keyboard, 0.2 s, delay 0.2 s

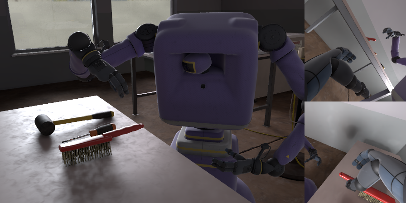R -113 250 909, 37 91 21, 50 0 -87, 44, tips 16 11 106, 26 70 106, 7 70 106. L 261 554 1005, -77 -14 63, 64 -9 76, 83, tips 17 11 104, 26 -92 107, 7 -92 107. Camera 1142, -1 31 95, 100 2 0

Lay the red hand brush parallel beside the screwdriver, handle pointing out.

-
